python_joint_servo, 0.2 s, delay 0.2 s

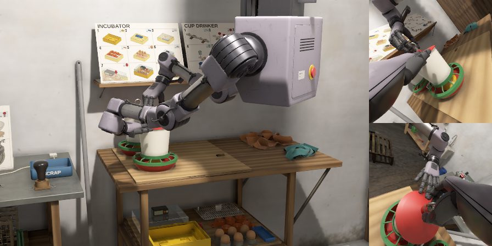R joints 54 4 61 41 -106 -69, 648 -206 250, 1 0 -100, 17 99 0, 36, tips 15 21 124, 23 72 125, 5 72 125, -11 40 66, -27 37 59. L joints 47 -14 44 54 -74 -86, 637 -73 146, 14 -45 -88, -6 88 -46, 30, tips 55 -104 74, 30 -143 97, 5 -154 101, -20 -145 97, -44 -122 85. Torso joints 547. Base. Camera -566 1372 641, 54 -81 -21, -83 -56 0
right.servo_j([0.946, 0.073, 1.068, 0.715, -1.843, -1.202])
right.gripper.move(0.036)
right.move_thumb(0.015, 0.021, 0.124)
right.move_index(0.023, 0.072, 0.125)
right.move_middle(0.005, 0.072, 0.125)
right.move_ring(-0.011, 0.040, 0.066)
right.move_little(-0.027, 0.037, 0.059)
left.servo_j([0.823, -0.243, 0.771, 0.934, -1.285, -1.499])
left.gripper.move(0.030)
left.move_thumb(0.055, -0.104, 0.074)
left.move_index(0.030, -0.143, 0.097)
left.move_middle(0.005, -0.154, 0.101)
left.move_ring(-0.020, -0.145, 0.097)
left.move_little(-0.044, -0.122, 0.085)
torso.move(0.547)
base.move(0.000, 0.000, 0.000)

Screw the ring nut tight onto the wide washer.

right.servo_j([0.931, 0.071, 1.096, 0.710, -1.850, -1.180])
right.gripper.move(0.024)
right.move_thumb(0.015, 0.027, 0.124)
right.move_index(0.023, 0.066, 0.125)
right.move_middle(0.005, 0.064, 0.125)
right.move_ring(-0.011, 0.040, 0.065)
right.move_little(-0.027, 0.038, 0.059)
left.servo_j([0.811, -0.262, 0.766, 0.831, -1.280, -1.469])
left.gripper.move(0.015)
left.move_thumb(0.056, -0.105, 0.074)
left.move_index(0.028, -0.130, 0.109)
left.move_middle(0.005, -0.125, 0.124)
left.move_ring(-0.020, -0.144, 0.097)
torso.move(0.546)
